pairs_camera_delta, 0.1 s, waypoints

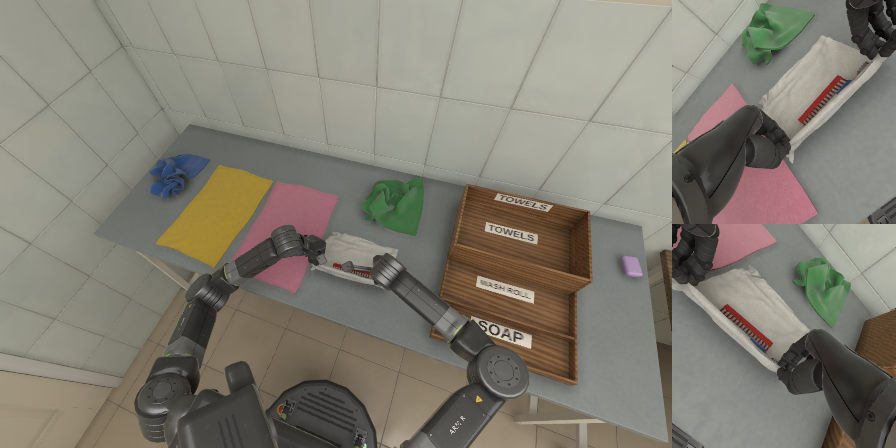R 127 179 999, -1 70 71, 16 -70 70, 0, tips 15 47 121, 18 59 126, 4 56 125, -12 51 122, -28 53 109. L -64 128 1049, -1 71 71, -54 59 -60, 0, tips 16 -49 121, 17 -61 127, 4 -50 123, -12 -49 122, -28 -51 109. Base. Camera 1010, -7 -53 -84

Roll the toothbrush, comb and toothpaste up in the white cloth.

R: position x=+5 y=-13 z=+5 rotation rx=-5.7 ry=-1.7 rz=+1.5 thumb thumb_x=+4 thumb_y=+23 thumb_z=-12 index index_x=+1 index_y=-20 index_z=-8 middle middle_x=+0 middle_y=-9 middle_z=-4 ring ring_x=+0 ring_y=+1 ring_z=+0 little little_x=+0 little_y=+0 little_z=+0 | L: position x=+5 y=-14 z=+5 rotation rx=-5.8 ry=-1.6 rz=+1.6 thumb thumb_x=+4 thumb_y=-21 thumb_z=-12 index index_x=+3 index_y=+25 index_z=-10 middle middle_x=+1 middle_y=+5 middle_z=-2 ring ring_x=+0 ring_y=+0 ring_z=+0 little little_x=+0 little_y=+0 little_z=+0 | base forward=+0 left=+1 turn_left=+0.0
